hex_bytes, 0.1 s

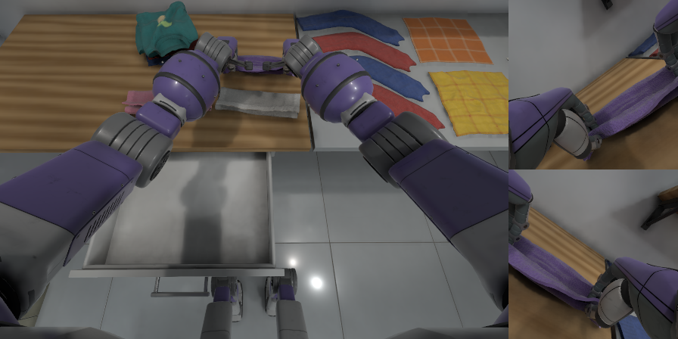R 104 482 576, 1 96 28, 5 -28 96, 2, tips 17 41 122, 20 59 125, 4 58 124, -13 55 122. L -70 482 586, 2 96 28, -6 28 -96, 3, tips 16 -41 122, 21 -59 125, 4 -59 124, -12 -55 122. Base. Head 0 66. Camera 1263, 0 91 41, 100 0 0

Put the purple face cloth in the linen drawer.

8098047C67D38037FFFFF8008008008008008008008008008008008008017F97BC813804810FFF800800800800800800800800800800800800800800800800800
